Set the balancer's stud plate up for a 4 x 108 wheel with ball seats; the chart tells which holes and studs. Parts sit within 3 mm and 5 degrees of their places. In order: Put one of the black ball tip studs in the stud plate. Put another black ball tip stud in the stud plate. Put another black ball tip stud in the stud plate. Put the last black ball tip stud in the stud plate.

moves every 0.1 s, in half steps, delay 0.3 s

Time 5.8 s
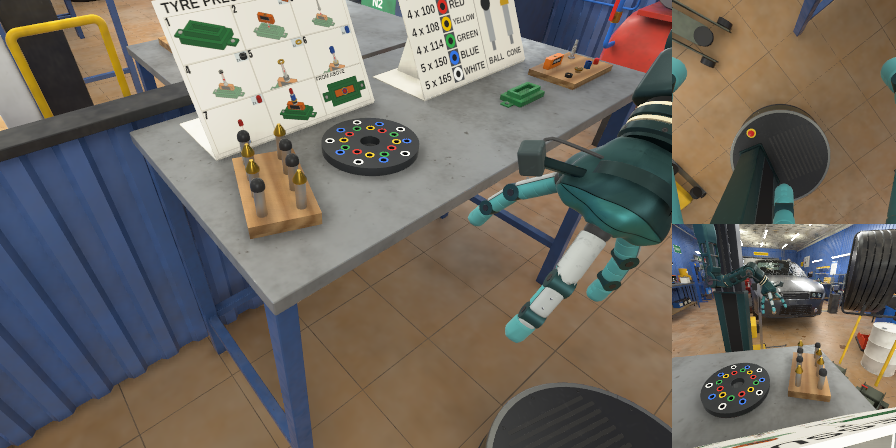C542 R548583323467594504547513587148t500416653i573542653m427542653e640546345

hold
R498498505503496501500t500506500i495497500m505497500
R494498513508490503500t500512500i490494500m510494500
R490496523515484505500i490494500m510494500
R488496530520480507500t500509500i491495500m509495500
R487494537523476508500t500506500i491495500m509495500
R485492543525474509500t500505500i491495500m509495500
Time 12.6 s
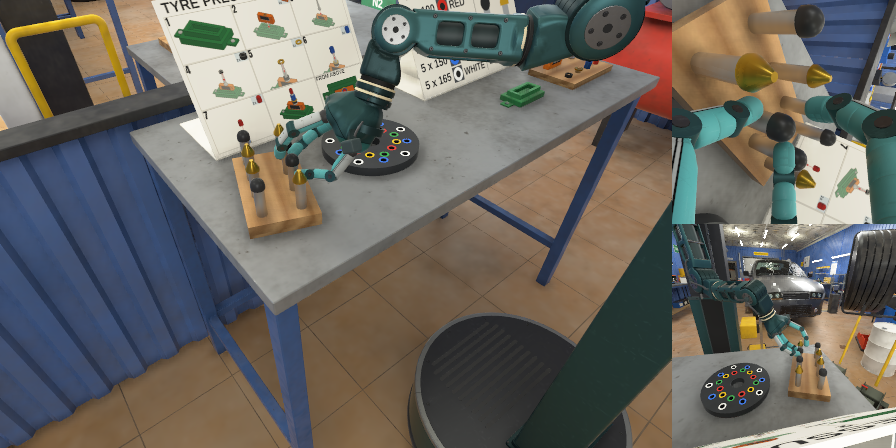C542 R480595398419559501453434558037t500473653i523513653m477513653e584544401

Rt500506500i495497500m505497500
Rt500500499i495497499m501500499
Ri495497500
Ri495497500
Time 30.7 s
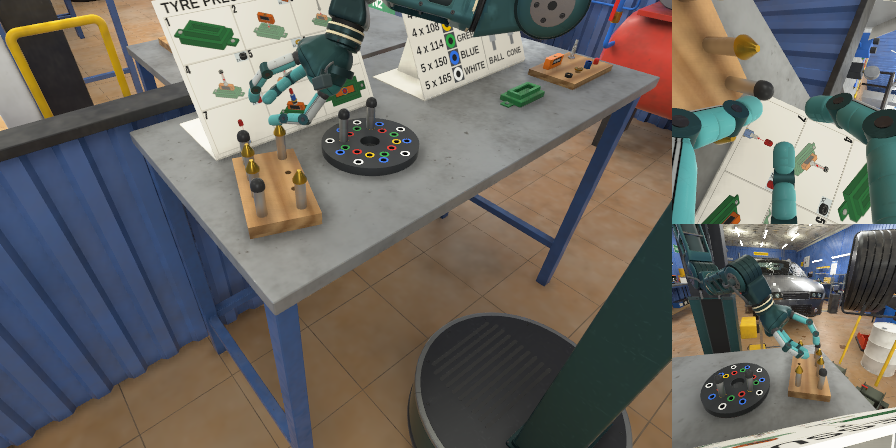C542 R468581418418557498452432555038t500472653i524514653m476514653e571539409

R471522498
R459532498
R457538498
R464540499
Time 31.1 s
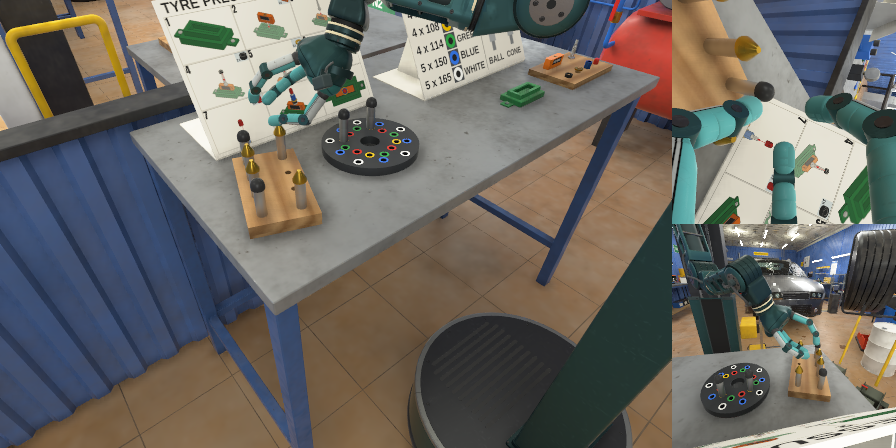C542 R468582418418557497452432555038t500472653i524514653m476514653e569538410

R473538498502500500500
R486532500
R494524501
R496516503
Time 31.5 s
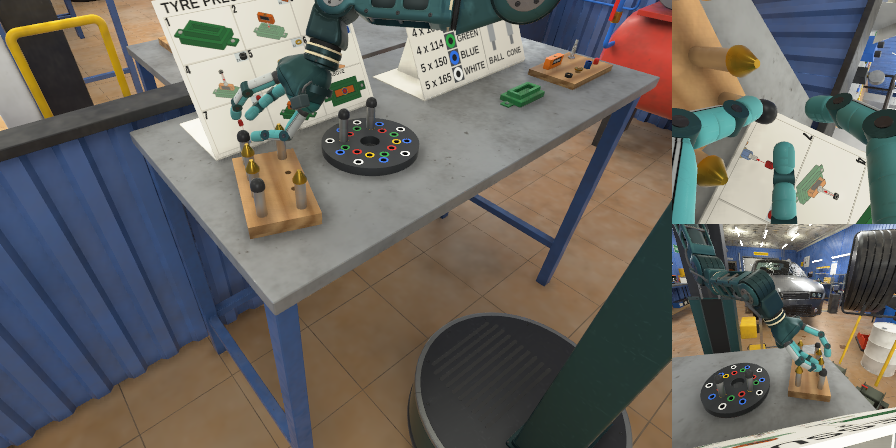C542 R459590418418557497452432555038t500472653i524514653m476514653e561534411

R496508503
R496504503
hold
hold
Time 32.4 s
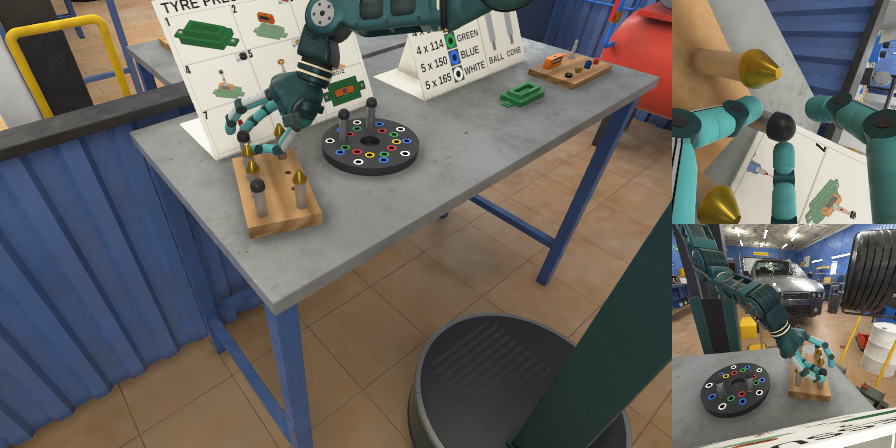C542 R456596418418557498452432555037t500473653i523513653m476514653e556531412

Rt500506500i495497500m505497500
Rt500501499i495497499m501499499
Ri495497500
Rt500499499i495497500
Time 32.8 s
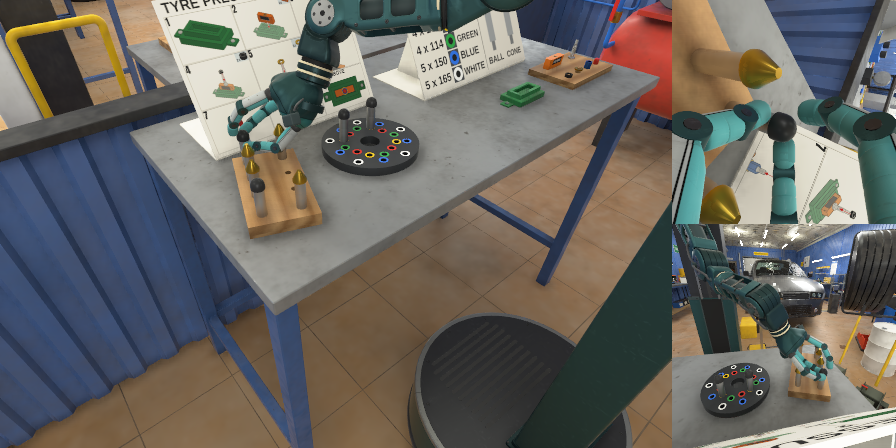C542 R456596418418557498452432555024t500480653i518510653m482511653e556531412

Rt500505499i498499499m506497498
Rt500509497i494496496m511494496
Rt500511496i492495494m513492494
R500498500t500509496i491495494
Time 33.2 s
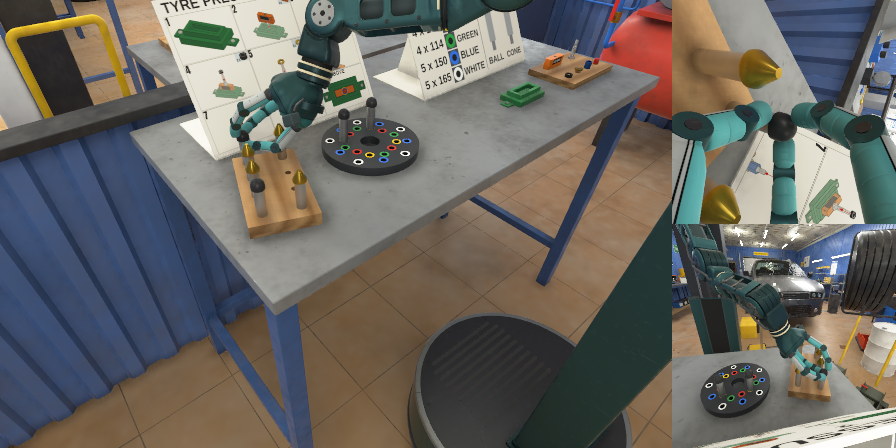C542 R456596418418557498452432555021t500480653i513508653m482511653e556531412

R500490500
R500480500t500509496
R500468500i491495495m512492494
R500464500m513492494
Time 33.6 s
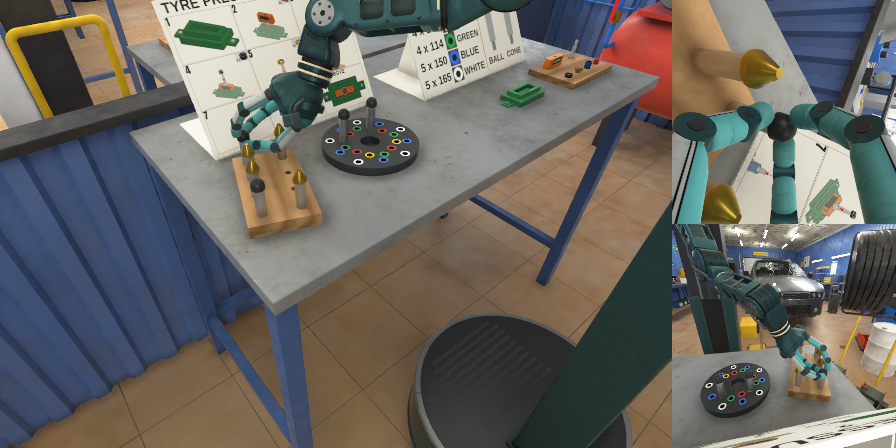C542 R457595418418557498451432555018t500482653i512507652m483510653e556531412

R500474500t500511495i490494494m514491493
Rt500512495i488493493m515490492
Rm515490492
Rm515490492
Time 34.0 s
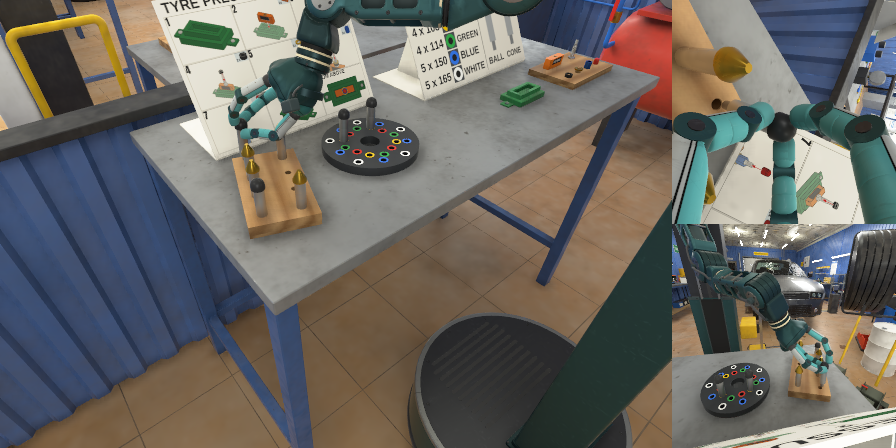C542 R456589418418557498452432555018t500482653i512507652m483510653e558532412

R500494500m515490492
R500474500
R502450500
R512434502500504500500
R525430504500510500500
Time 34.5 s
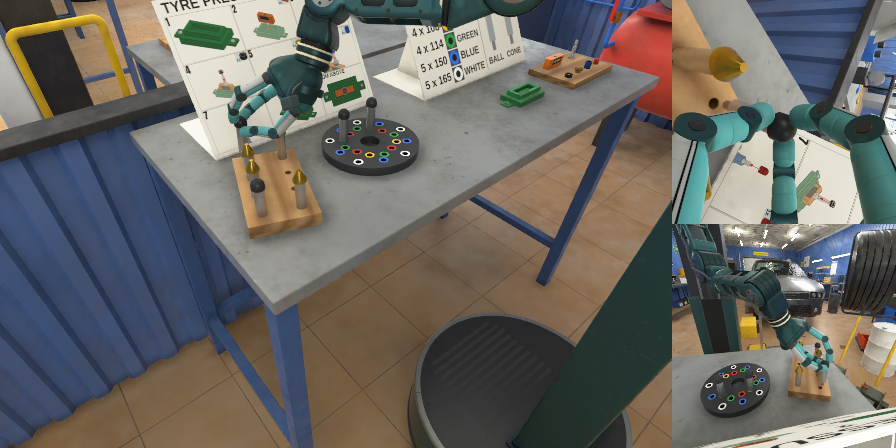C542 R456589418418557498451432555017t500483653i512507652m483510653e558532412

R547444505500516498500
R570460506500522498500
R588480509500526498500m515490492
R601492511500528498500m515490492
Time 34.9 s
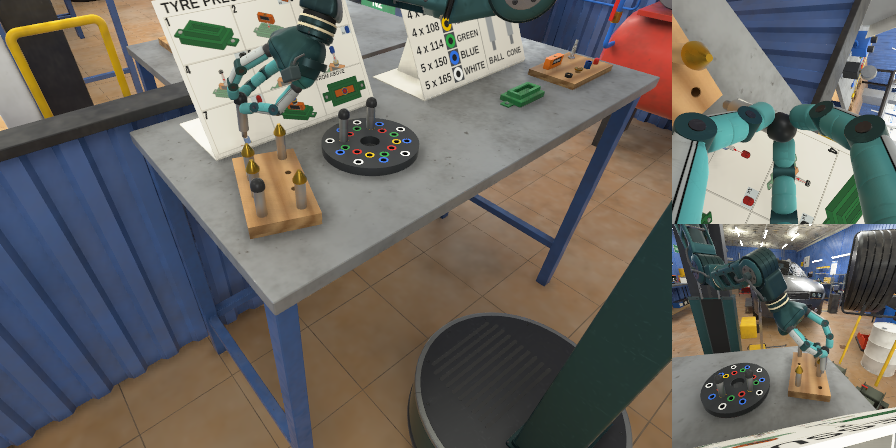C542 R459576419418557501453432556017t500483653i512507652m483510653e562535411

R605498513500528498500m515490492
R605500513500528498500m515490492
R603504515500528498500m515490492
R601510513500528498500m515490492
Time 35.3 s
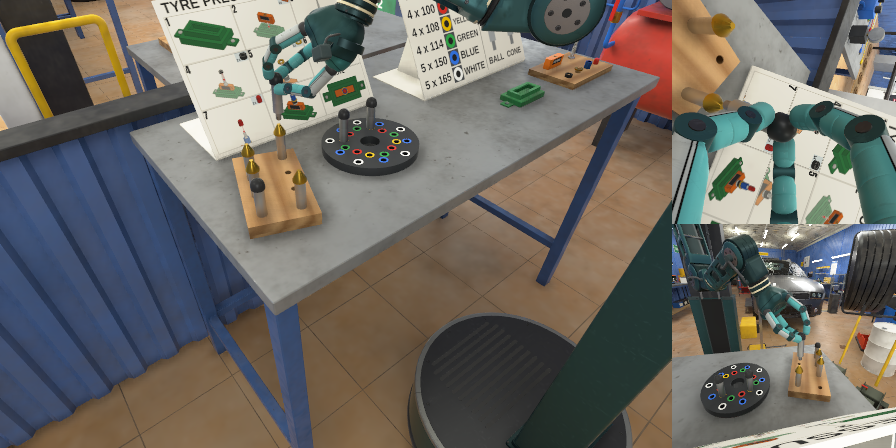C542 R476571421420559515462433564017t500483653i512507652m483510653e577542406

R595526512502528498500m515490492
R586542509502526498500m515490492
R566560506500518500500m515489492
R545572505500512500500m515489492
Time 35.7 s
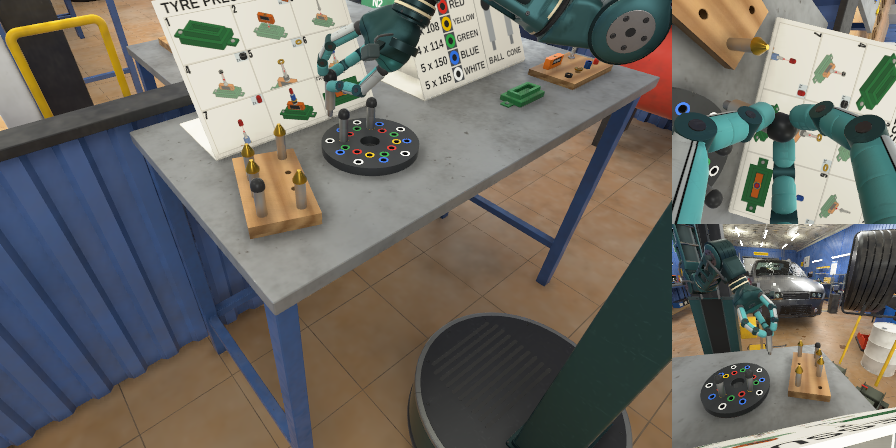C542 R498571424426560530475434570017t500483653i512507652m483510653e597545401

R523570503m515489492
R508558501m514489492
R502532500m514489492
R500510500m514489492
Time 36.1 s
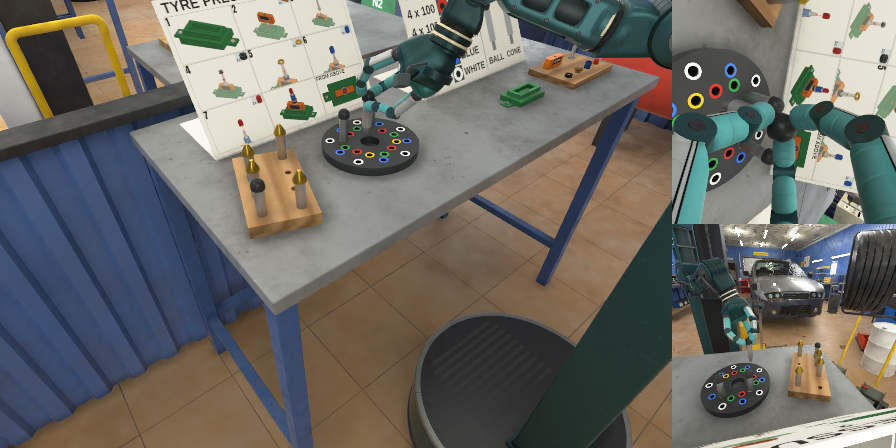C542 R513583426431560541485433573017t500483653i512507652m483510653e612545396

Ri489494494m514489492
Rm514489492
R500500500m514489492
R500504500m514489492
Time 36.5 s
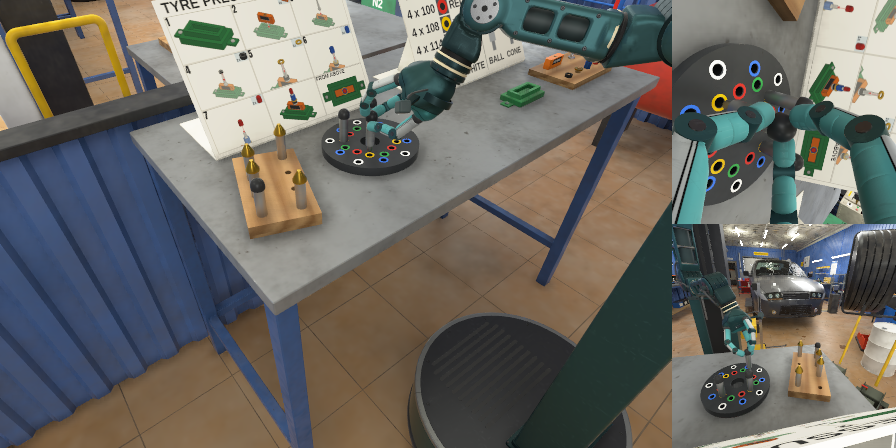C542 R514591426432560541485433573017t500483653i512507652m483510653e614545396

R500508500500500498500m514489492
R500510500m514489492
R500510500m514489492
R502512500m514489492
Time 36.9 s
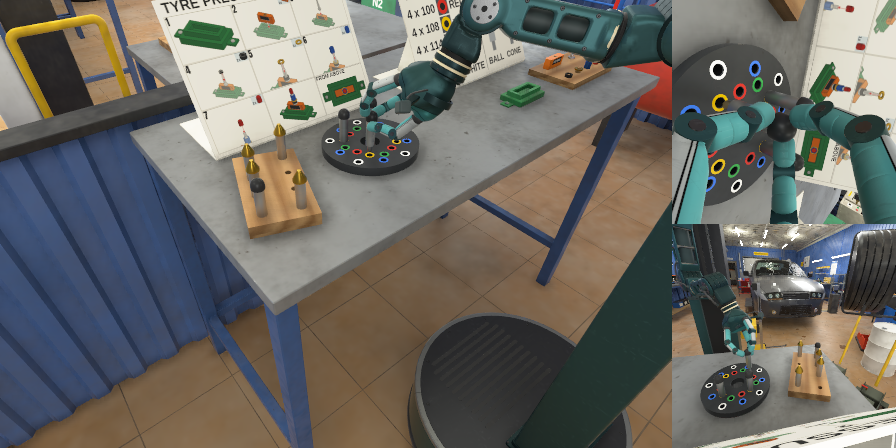C542 R514591426432560541485433573017t500483653i512507652m483510653e614545396

R502512500m514489492
R502512500t499512494m514489492
R500510500t499512494m514489492
R500510500t499512494m514489492
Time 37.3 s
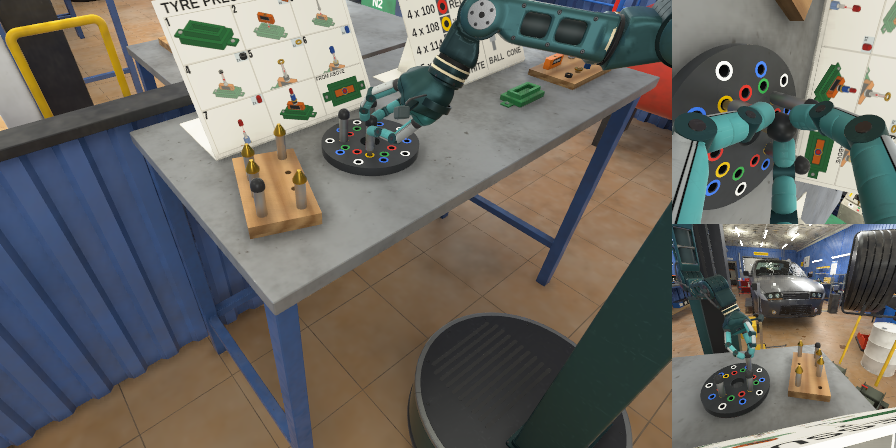C542 R514594426432561541485434573017t500483653i512507652m483510653e613545396

R500510500m514489492
Rm514489492
Ri489494494m514489492
R500500500i489494494m514489492
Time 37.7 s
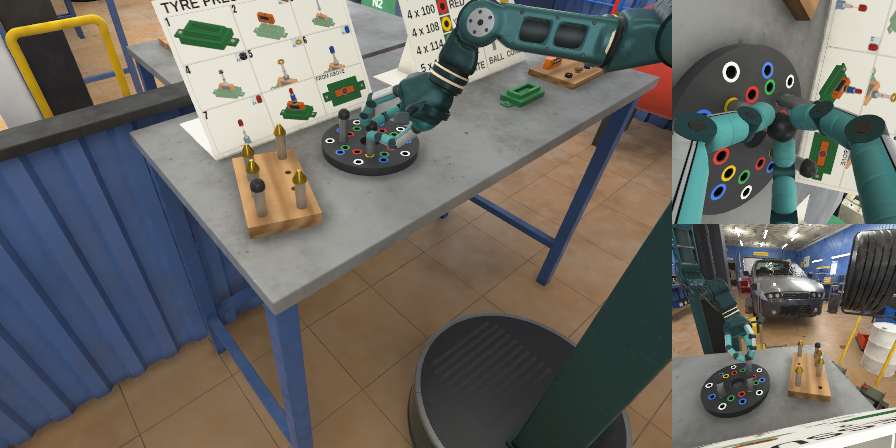C542 R514596426432561541485434573017t500483652i512507652m483510653e613545396

Ri489494494m514489492
Rt499509496i491495496m511491494
Rt500504498i496498498m504496498
Rt500499500i501500500m499500500
Rt500499500
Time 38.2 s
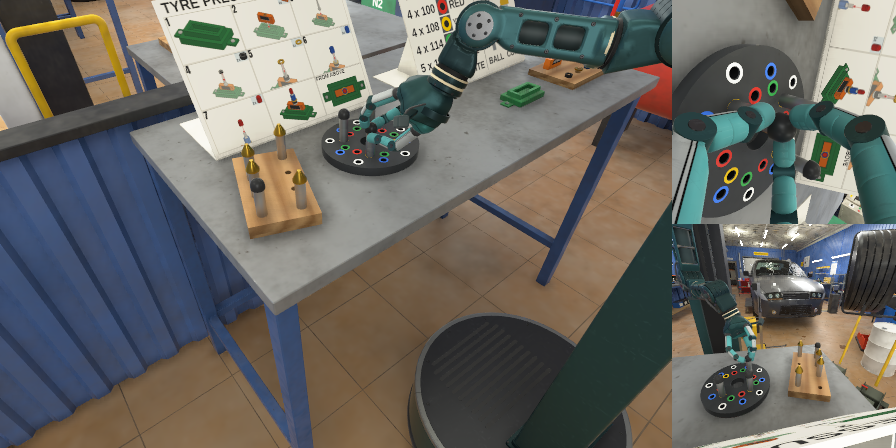C542 R514597426432561541485434573017t500483652i512507652m483510653e613545396

Rt500498500i502501500m499501500
Rt500498500i502501500m498501500
Rt500495500i506503500m496502500
Rt500492499i509505500m494504499
Rm496502499
Rt500496500
R500498500
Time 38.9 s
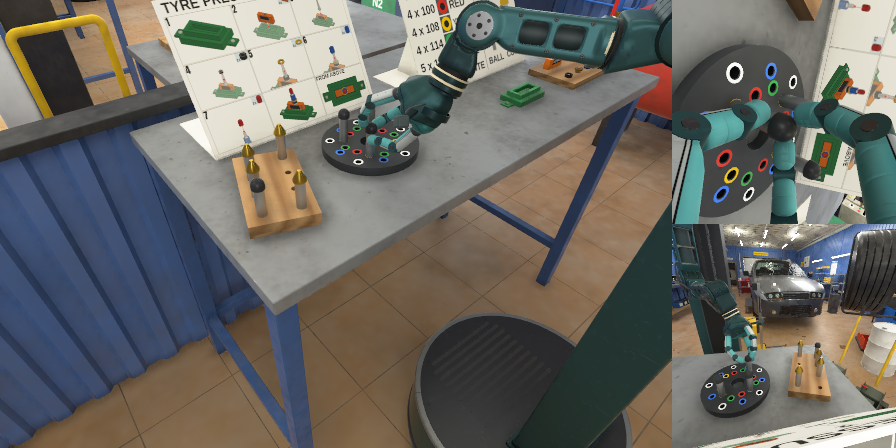C542 R514597426432561541485434573027t500478653i516509652m479512653e613545396

R499478496
R497454490
R484438476500496500500
R470436458500492500500
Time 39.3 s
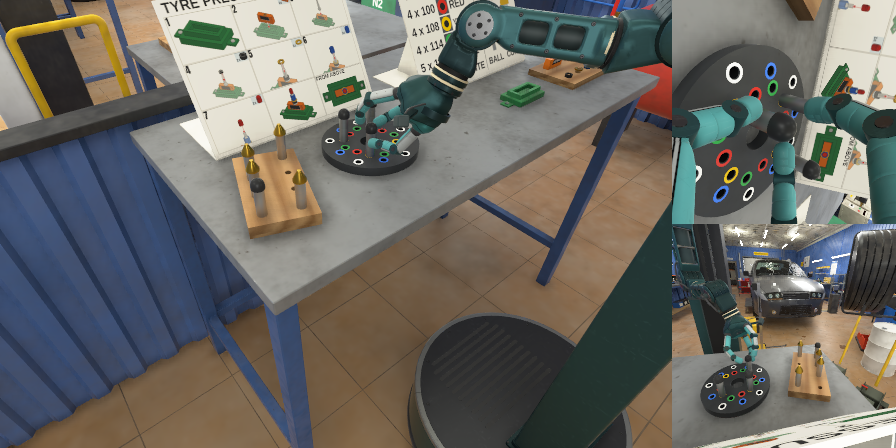C542 R514597426432561541485434573038t500472652i523513652m476514652e613545396

R455450440500486502500
R444468425498480502500
R437484418498478502500
R437494416498476502500
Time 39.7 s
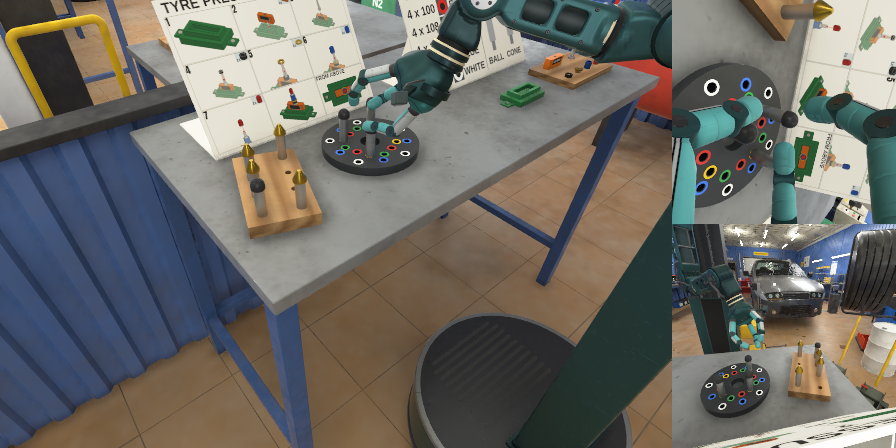C542 R510584420431561539482433572038t500472653i523513652m476514652e612545397

R437498416498476502500
R437498416498476502500
R437500418499476504500
R440500420498476502500
